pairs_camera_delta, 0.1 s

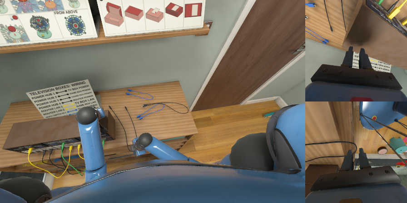R -114 314 793, -35 53 78, 33 84 -42, 21. L -311 85 715, -21 12 97, -88 40 -24, 22. Base. Camera 873, 0 -53 -85

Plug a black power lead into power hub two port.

R: position x=+2 y=-1 z=+2 rotation rx=+0.0 ry=+0.1 rz=+0.5 | L: position x=+9 y=-50 z=+31 rotation rx=-1.1 ry=-1.4 rz=-3.3 | base forward=+0 left=+0 turn_left=+0.0
